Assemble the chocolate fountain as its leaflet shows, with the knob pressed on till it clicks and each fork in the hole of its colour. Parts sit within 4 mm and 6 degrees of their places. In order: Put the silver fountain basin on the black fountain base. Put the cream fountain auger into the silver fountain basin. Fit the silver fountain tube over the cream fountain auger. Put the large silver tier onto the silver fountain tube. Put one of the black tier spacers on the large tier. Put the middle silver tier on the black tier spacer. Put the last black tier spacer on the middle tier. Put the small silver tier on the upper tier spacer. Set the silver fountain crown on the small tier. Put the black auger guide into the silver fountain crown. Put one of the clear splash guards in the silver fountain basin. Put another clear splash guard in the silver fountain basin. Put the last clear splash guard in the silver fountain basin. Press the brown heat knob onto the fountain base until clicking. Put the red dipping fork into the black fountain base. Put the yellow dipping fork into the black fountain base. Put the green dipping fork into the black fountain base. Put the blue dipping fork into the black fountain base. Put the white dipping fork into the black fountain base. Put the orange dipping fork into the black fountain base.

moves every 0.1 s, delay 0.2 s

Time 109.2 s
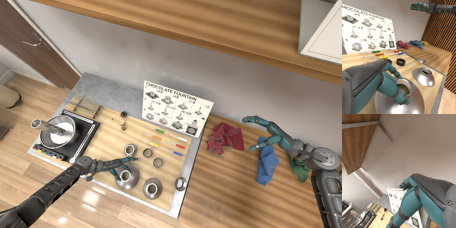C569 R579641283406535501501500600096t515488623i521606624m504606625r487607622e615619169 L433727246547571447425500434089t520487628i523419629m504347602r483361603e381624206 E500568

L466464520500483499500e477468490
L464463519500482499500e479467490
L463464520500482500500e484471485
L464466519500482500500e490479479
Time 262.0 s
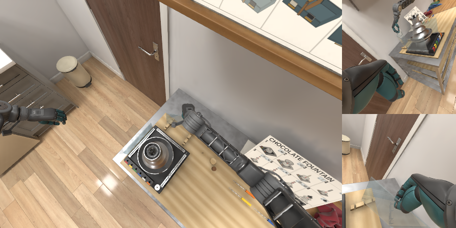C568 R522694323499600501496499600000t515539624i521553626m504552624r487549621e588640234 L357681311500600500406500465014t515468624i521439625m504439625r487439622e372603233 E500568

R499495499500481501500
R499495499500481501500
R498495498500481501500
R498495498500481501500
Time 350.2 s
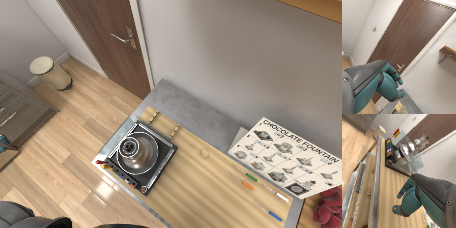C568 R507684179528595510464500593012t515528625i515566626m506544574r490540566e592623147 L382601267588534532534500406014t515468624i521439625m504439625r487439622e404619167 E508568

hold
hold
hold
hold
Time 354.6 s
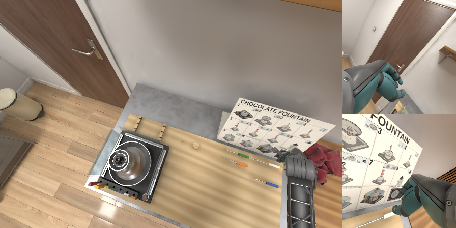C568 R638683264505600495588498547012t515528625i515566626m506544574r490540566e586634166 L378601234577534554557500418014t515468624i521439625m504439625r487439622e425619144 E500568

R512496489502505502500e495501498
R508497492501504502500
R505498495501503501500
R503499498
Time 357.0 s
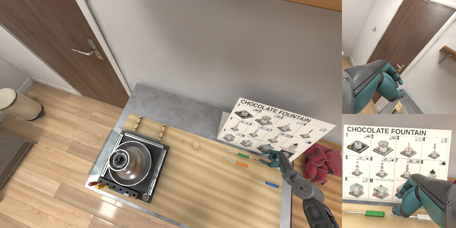C568 R621699267457587525552501585014t515526625i515567626m506544574r490540566e609613157 L378601234577534554557500418014t515468624i521439625m504439625r487439622e425619144 E500568

R479508503506488509500
R485505503504490507500
R490503502502493505500
R494502501501496503500
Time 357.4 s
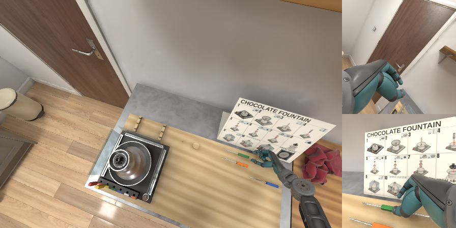C568 R611703268440577521534501594014t515526625i515567626m506544574r490540566e606621162 L378601234577534554557500418014t515468624i521439625m504439625r487439622e425619144 E500568

hold
hold
hold
hold
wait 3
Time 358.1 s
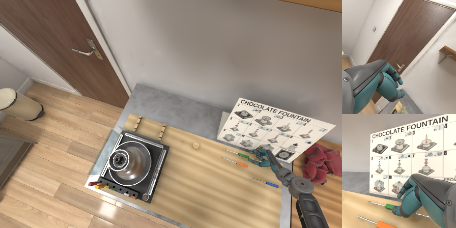C568 R609703268437575520531501595014t515526625i515567626m506544574r490540566e605622164 L378601234577534554557500418014t515468624i521439625m504439625r487439622e425619144 E500568

R500503500
R500506500
R500510501500501501500
R500513501
R500514500
R500514500
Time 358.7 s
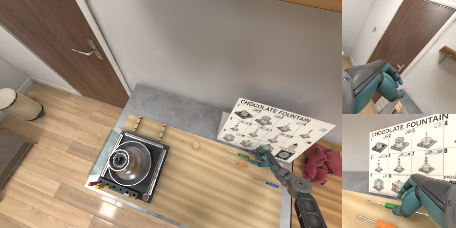C568 R609707268437575520532501595014t515526625i515567626m506544574r490540566e603625165 L378601234577534554557500418014t515468624i521439625m504439625r487439622e425619144 E500568

R500511500499500500500
R500508501
R500504500500500500500
R500502499
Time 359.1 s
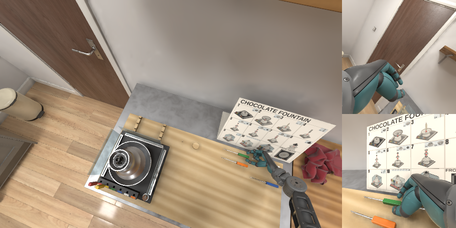C568 R609712268437575520532502595014t515526625i515567626m506544574r490540566e602627167 L378601234577534554557500418014t515468624i521439625m504439625r487439622e425619144 E500568

Rt499501500
Ri499501500
Rt499506500i500495500
R499501499
R499500499t499507500i500494500
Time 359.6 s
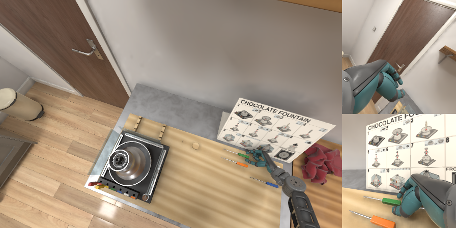C568 R609712268437575520532502595014t516526625i515567626m506544574r490540566e602628168 L378601234577534554557500418014t515468624i521439625m504439625r487439622e425619144 E500568

Rt499506499i500493499
R500500500t499506500i500494500
Rt499506499i500495500
Rt499501500i500498500
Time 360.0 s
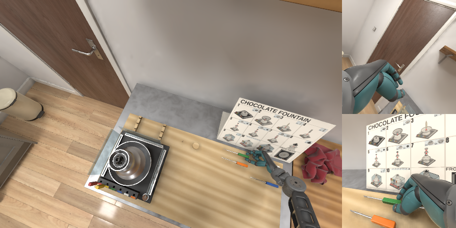C568 R609712268437575520532502595006t516531625i516561626m506544574r490540566e602628168 L378601234577534554557500418014t515468624i521439625m504439625r487439622e425619144 E500568

R500500500t500506498i501495498m500500499r500500499
R500495500t501510496i502490496m500500497r500500497
R498489501500499500500t500507498i501494498
R489484504499495498500m500500497r500500497
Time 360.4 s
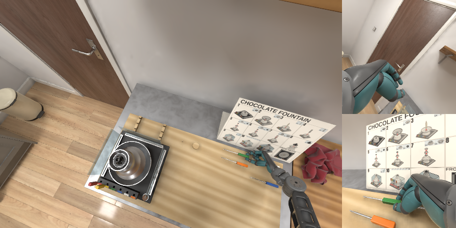C568 R609712268437575520532502595003t515533625i516558626m506544574r490540566e602628168 L378601234577534554557500418014t515468624i521439625m504439625r487439622e425619144 E500568

R479481510499490495500m500500497r500500497
R471479514499486493500m500500497e525483504
R466478515499484492500t501508498i501493498m500500497r500500497
R464477515499484492500t501509497i501492497m500500497r500501497
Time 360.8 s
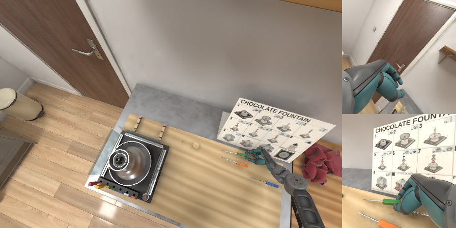C568 R604706270438577514525502597002t515534624i516558626m506544571r490540562e606624166 L378601234577534554557500418014t515468624i521439625m504439625r487439622e425619144 E500568

R463478516499484492500t502510496i502490496m500500497
R463478516500483492500t502512496i502489495m500500497r500501498
R463478515501483492500t502513496i502488495m500500497r500501498
R462479515502483492500i502487495m500500497
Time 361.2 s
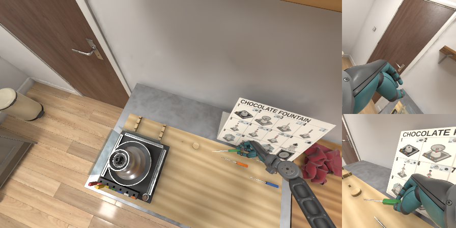C568 R589697276446584499501502600001t515534624i516558625m506544567r490541558e618617172 L378601234577534554557500418014t515468624i521439625m504439625r487439622e425619144 E500568

R461480515502483492500t501511497i502489497m500501498r500501499
R461479516503483493500t501510497i502491497m500501498r500501499
R461479515503483493500t501505499i501495499
R461480514504484493500m500500501e496513530
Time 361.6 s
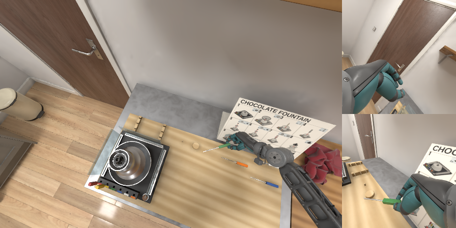C568 R573688282459590489475501597001t516535624i516557625m507544564r490542557e624616183 L378601234577534554557500418014t515468624i521439625m504439625r487439622e425619144 E500568

R460480514504484493500r500500501e491516530
R459480514504483494500i500494498m500499502e489517533
R459480514505483494500
R459481512506483494500
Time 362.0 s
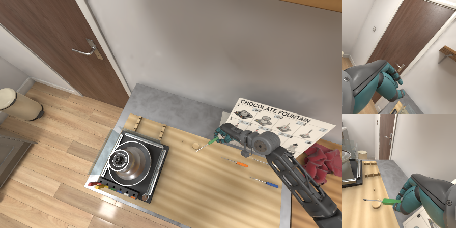C568 R554678289474595485449500586002t516534624i516558626m507545564r490543556e621623200 L378601234577534554557500418014t515468624i521439625m504439625r487439622e425619144 E500568

R459480511506483494500
R460480510506484495500
R460479509507484495500
R460478506507483496500
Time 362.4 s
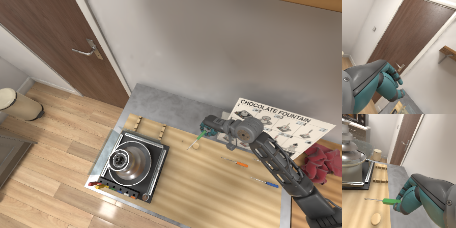C568 R539671294485598487431499572002t516534624i516558625m507544565r490543557e616627212 L378601234577534554557500418014t515468624i521439625m504439625r487439622e425619144 E500568

R460477505507483497500
R461477503508484497500e476506530
R462475500508484497500e475505529
R463473496508483497500
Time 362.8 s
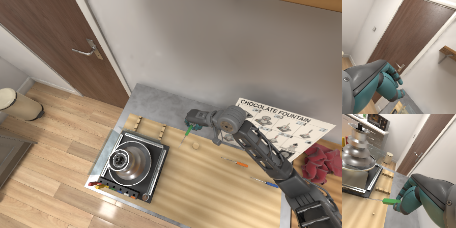C568 R521661298494600495415498552002t516534624i516558625m507544565r490543557e607631227 L378601235577534554557500418014t515468624i521439625m504439625r487439622e425619144 E500568

R465471494508483498500
R466469490508484499500
R468468485508484499500
R469467481508483499500
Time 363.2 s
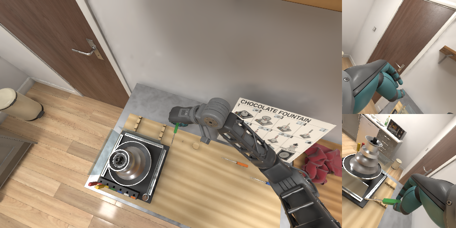C568 R505650297498600507404497529002t516534624i516558625m507544565r490543557e597632240 L378601235577534554557500418014t515468624i521439625m504439625r487439622e425619144 E500568

R471466478509483500500
R472466474509484501500
R473468471508484501500
R474471469508483501500
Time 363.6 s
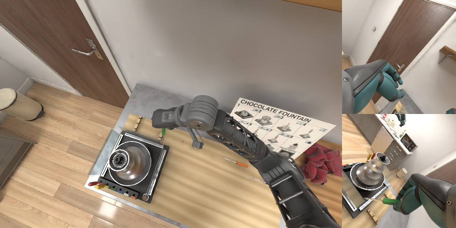C568 R490633289496598521400495501002t516534624i516558625m507544565r490543557e587629252 L378601235577534554557500418014t515468624i521439625m504439625r487439622e425619144 E500568

R475474468508483502500e477496513
R476479468508484503500e477498509
R476483467508484503500
R476488468507483504500
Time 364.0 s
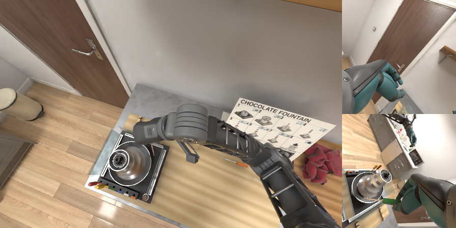C568 R479622277488595530402495479002t516534624i516558625m507544565r490543557e580627257 L378601235577534554557500418014t515468624i521439625m504439625r487439622e425619144 E500568

R475493469507483504500
R475500470507484504500
R474504471507484505500
R474509473506483506500
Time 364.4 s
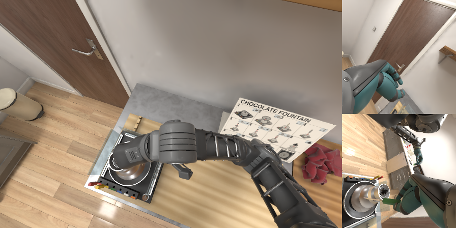C568 R468616264475590536411494454002t516534624i516558625m507544565r490543557e571626260 L378601234577534554557500418014t515468624i521439625m504439625r487439622e425619144 E500568

R474513474506483506500
R474518474506483507500t500507498i501493498
R473522475505483507500e493509489
R473527476505483507500t500508497i501492497e493510488
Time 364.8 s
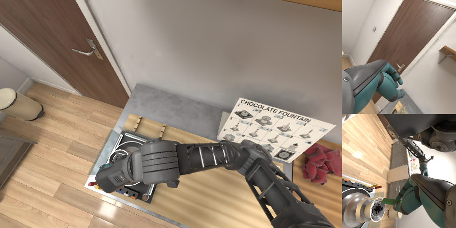C568 R456620251459584537426493433002t516534624i516558625m507544565r490543557e566627259 L378601234577534554557500418014t515468624i521439625m504439625r487439622e425619144 E500568

R473532477504484508500t500507498i501493498m500501499
R474538478503485508500t501508498i501492497
R476542480503485507500t501509498i501491497r500500499
R479546484503487506500t501511497i502489496m500500499
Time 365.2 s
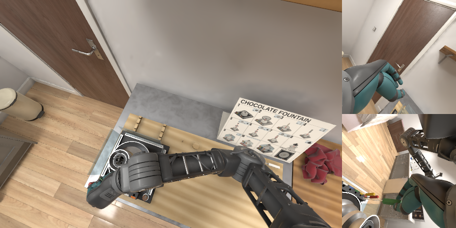C568 R442633239440574530448492415002t515534624i516558625m507545564r490543557e562632254 L378601234577534554557500418014t515468624i521439625m504439625r487439622e425619144 E500568

R483548488502490505500t501512496i502488496
R488545492500493504500t501514495i502487495
R493539495500496502500
R497529498t501511497i502489496
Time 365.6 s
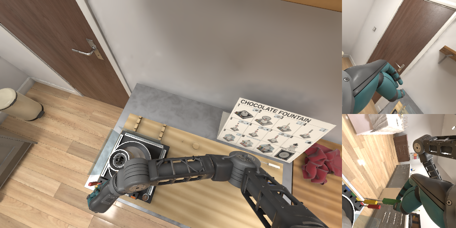C568 R434651233431569522463492408002t516534624i516557625m507545563r490543556e561634251 L378601234577534554557500418014t515468624i521439625m504439625r487439622e425619144 E500568

R499520499t501506498i501493497
R500510500500500501500t501505499i501494498m500500501
Ri501495498r500500501
hold
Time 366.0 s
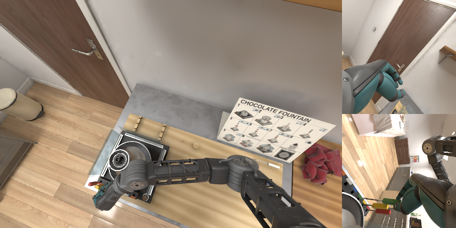C568 R432664231429567520466492406002t516534624i516557625m507545563r490543556e561636248 L378601234577534554557500418014t515468624i521439625m504439625r487439622e425619144 E500568

R500499500500500499500m500500501
hold
hold
hold
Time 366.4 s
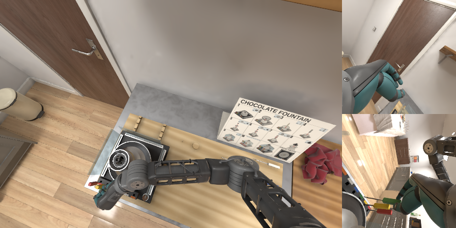C568 R432665231428567520466491406002t516534624i516558625m507545564r490543557e561636248 L378601234577534554557500418014t515468624i521439625m504439625r487439622e425619144 E500568

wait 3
R500501500501500499500
R499501500502500498500
R499501500504501496500
R498501500506502495500
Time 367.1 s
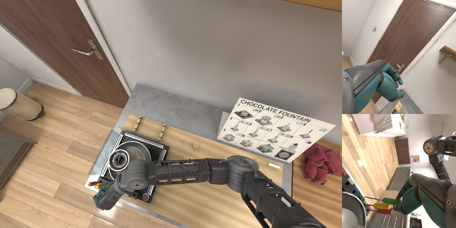C568 R432665231429568520466492406002t516534624i516558625m507545564r490543557e561636248 L378601234577534554557500418014t515468624i521439625m504439625r487439622e425619144 E500568

R498502500
R499503500
hold
hold
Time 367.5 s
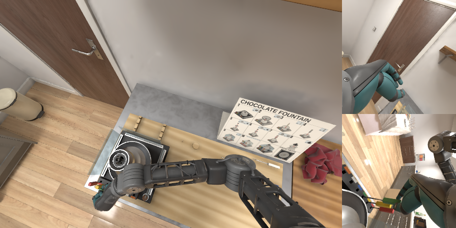C568 R431666231433570525465500407002t516534624i516558625m507545564r490543557e558635249 L377601234577534554557500418014t515468624i521439625m504439625r487439622e425619144 E500568

hold
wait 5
R501501500
hold
R500501500
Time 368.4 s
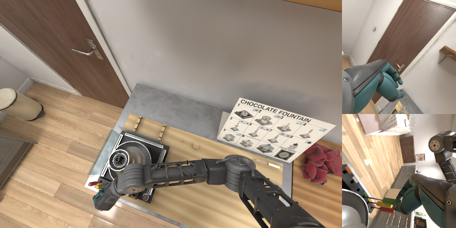C568 R432666231433570525464500407002t516534624i516558625m507545564r490543557e558636249 L378601234577534554557500418014t515468624i521439625m504439625r487439622e425619144 E500568

R500502500
R500503500
R500504500
R500503500
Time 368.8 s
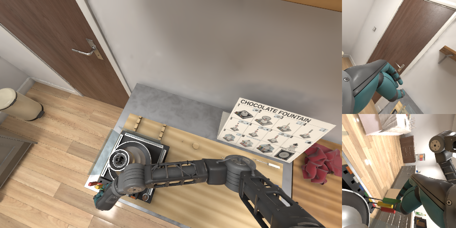C568 R432667231433570525465500407002t516534624i516558625m507545564r490543557e559636249 L378601234577534554557500418014t515468624i521439625m504439625r487439622e425619144 E500568

R500502500
R500501500
hold
hold
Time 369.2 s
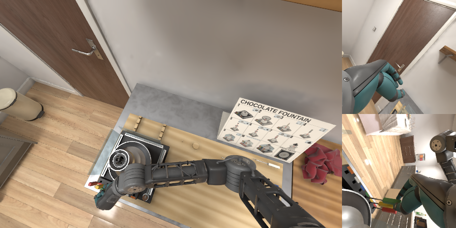C568 R432668231433570525464500407002t516534624i516558625m507545564r490543557e559636248 L378601234577534554557500418014t515468624i521439625m504439625r487439622e425619144 E500568

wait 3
R499502500501500499500
R499505500
R499509499
R500513498
R499514497501499500500
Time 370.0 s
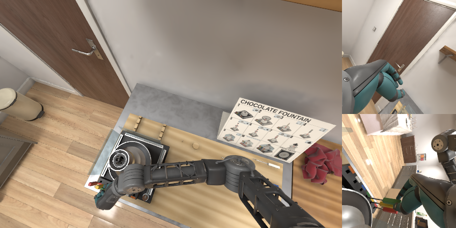C568 R432670231434570526465501407002t516534624i516558625m507545564r490543557e558636248 L378601234577534554557500418014t515468624i521439625m504439625r487439622e425619144 E500568

R499513497e498504493
R499510498e499503494
R500507499
R500504501
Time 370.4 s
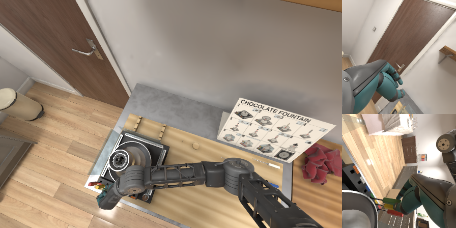C568 R431676230433570526465502406002t516534624i516558625m507545564r490543557e558637246 L378601234577534554557500418014t515468624i521439625m504439625r487439622e425619144 E500568

hold
hold
hold
hold
Rt500503499i500497499
